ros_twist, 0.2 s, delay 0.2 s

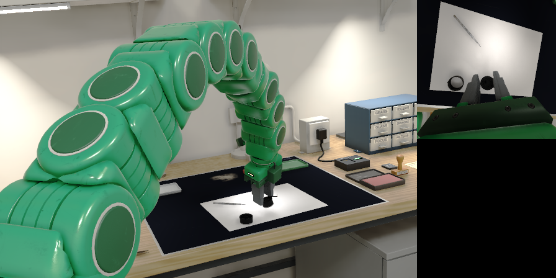R 589 650 833, 12 37 -92, 89 37 26, 31. Camera 120 -383 1291, 29 92 -25, 94 -32 -8

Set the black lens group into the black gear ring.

twist: {linear: {x: -0.034, y: -0.006, z: -0.002}, angular: {x: 0.00, y: 0.00, z: 0.00}}
gripper: {position: 0.022}
